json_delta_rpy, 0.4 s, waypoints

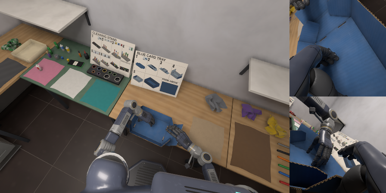R 371 -49 88, 39 58 -72, 39 60 70, 96, tips 16 -13 122, 21 105 125, 4 107 126, -13 107 122, -28 104 102. L 442 143 16, 1 -1 -100, 10 99 -1, 86, tips 15 5 124, 21 -96 126, 5 -95 124, -13 -98 121, -28 -98 106. Base. Camera 96 121 1004, 50 7 -86, 21 -98 5

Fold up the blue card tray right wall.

{"right": {"position": {"x": 11.3, "y": 22.8, "z": -2.5}, "rotation": {"roll": 1.6, "pitch": -0.8, "yaw": 0.0}, "grip": 0.99, "thumb": {"thumb_x": 0.0, "thumb_y": 3.0, "thumb_z": 1.0}, "index": {"index_x": 0.1, "index_y": 1.6, "index_z": -0.2}, "middle": {"middle_x": -0.1, "middle_y": 0.2, "middle_z": 0.0}, "ring": {"ring_x": 0.1, "ring_y": 0.2, "ring_z": -0.1}, "little": {"little_x": 0.1, "little_y": 0.2, "little_z": 0.0}}, "left": {"position": {"x": -1.3, "y": 1.3, "z": -17.8}, "rotation": {"roll": 0.8, "pitch": 0.5, "yaw": 0.0}, "grip": 0.74, "thumb": {"thumb_x": 0.0, "thumb_y": -5.1, "thumb_z": 1.3}, "index": {"index_x": 0.1, "index_y": 0.8, "index_z": 0.3}, "middle": {"middle_x": -0.9, "middle_y": -1.1, "middle_z": 1.6}, "ring": {"ring_x": -0.1, "ring_y": -0.2, "ring_z": 0.1}, "little": {"little_x": 0.0, "little_y": -0.2, "little_z": 0.4}}}
